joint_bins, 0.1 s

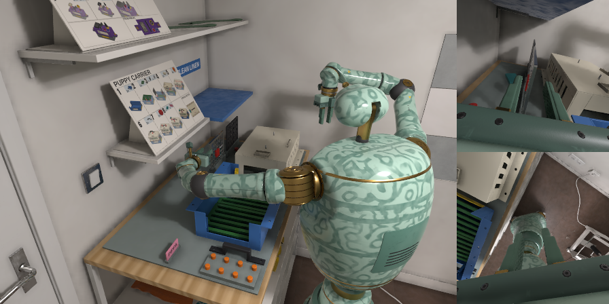R joints 135 37 -100 97 -100 122 -160, 439 -171 1227, 0 1 -100, -3 -100 -1, 29. L joints 80 50 -91 58 6 44 53, 703 304 1056, 72 -70 -4, -70 -72 0, 35. Torso joints 336. Base. Camera -582 732 1728, 82 -35 -45, -40 -92 -1

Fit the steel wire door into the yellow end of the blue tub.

128 128 128 128 128 128 128 68 128 126 128 126 128 128 128 81 128 128 128 128
